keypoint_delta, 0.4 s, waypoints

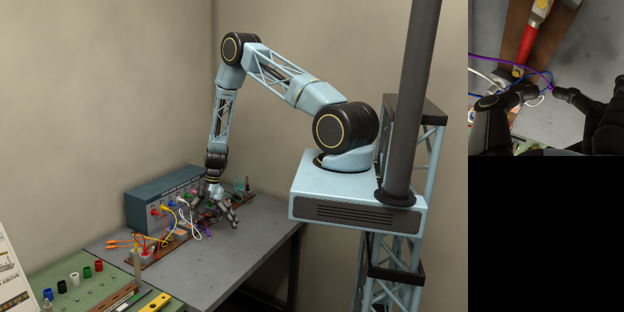R -109 780 1426, -13 98 -12, 98 11 -16, 21, tips 0 -23 158, 30 125 157, 0 21 160, -30 124 157. Base. Camera 832, 0 32 95, 100 -1 0

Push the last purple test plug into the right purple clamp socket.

R500532500504501499496500501t500501500i500500501m500500500r500500500 B500500500
